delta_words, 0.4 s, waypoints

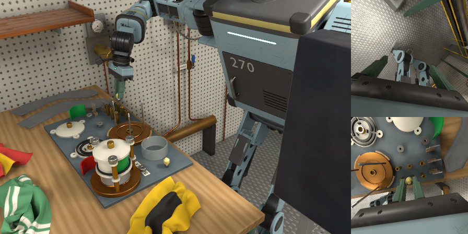R -237 573 1155, -16 98 -11, -60 -1 80, 18. L 369 779 803, -26 95 15, -88 -30 37, 110. Base. Camera 1487, -1 51 86, 100 3 0

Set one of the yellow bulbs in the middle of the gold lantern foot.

R right 39 down 18 near 97 tipnear 1 close 4 L right 0 B500500500
